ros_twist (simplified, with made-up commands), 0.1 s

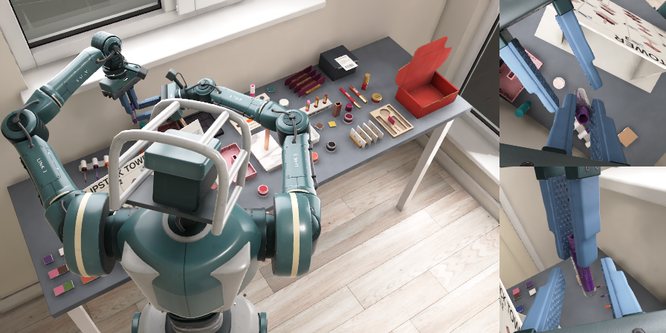R 523 189 343, -10 95 -29, 99 11 0, 38. L 520 212 361, -12 -16 -98, -82 57 1, 15. Base. Camera -455 -97 1366, 60 -3 -80, -1 -100 2

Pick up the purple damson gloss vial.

right_twist: {linear: {x: -0.006, y: 0.058, z: -0.023}, angular: {x: 0.00, y: 0.00, z: 0.00}}
right_gripper: {position: 0.038}
left_twist: {linear: {x: 0.000, y: 0.000, z: 0.000}, angular: {x: 0.00, y: 0.00, z: 0.00}}
left_gripper: {position: 0.000}
cmd_vel: {linear: {x: 0.000, y: 0.000}, angular: {z: 0.00}}
